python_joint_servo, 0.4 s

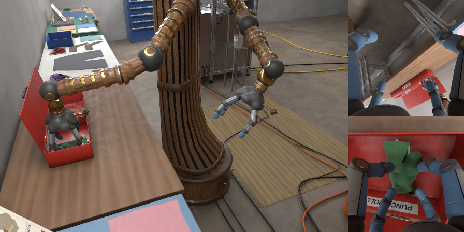R joints 87 56 71 54 -63 -83 -49, -259 -882 912, -15 14 -98, 3 -99 -15, 75, tips 0 -47 179, 47 0 179, 0 47 179, -48 0 179. L joints -49 59 -34 27 65 -75 -169, 407 -547 990, -44 -39 -81, 69 -72 -2, 160, tips 0 89 179, 90 0 179, 0 -90 179, -90 0 179. Torso joints 530. Base. Camera 643 -1505 1599, -41 76 -51, 89 46 -3
right.servo_j([1.517, 0.970, 1.245, 0.951, -1.108, -1.445, -0.851])
right.gripper.move(0.075)
right.move_thumb(0.000, -0.047, 0.179)
right.move_index(0.047, 0.000, 0.179)
right.move_middle(0.000, 0.047, 0.179)
right.move_ring(-0.048, 0.000, 0.179)
left.servo_j([-0.849, 1.038, -0.591, 0.472, 1.134, -1.304, -2.958])
left.gripper.move(0.160)
left.move_thumb(0.000, 0.089, 0.179)
left.move_index(0.090, 0.000, 0.179)
left.move_middle(0.000, -0.090, 0.179)
left.move_ring(-0.090, 0.000, 0.179)
torso.move(0.530)
base.move(0.000, 0.000, 0.000)

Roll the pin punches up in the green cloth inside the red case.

right.servo_j([1.518, 0.969, 1.256, 0.921, -1.145, -1.414, -0.823])
right.move_thumb(0.000, -0.048, 0.179)
right.move_index(0.048, 0.000, 0.179)
right.move_middle(0.000, 0.048, 0.179)
left.servo_j([-0.847, 1.037, -0.592, 0.479, 1.133, -1.307, -2.953])
left.gripper.move(0.159)
left.move_thumb(0.000, 0.090, 0.179)
left.move_index(0.090, 0.000, 0.178)
left.move_middle(0.000, -0.089, 0.178)
left.move_ring(-0.090, 0.000, 0.178)
torso.move(0.529)
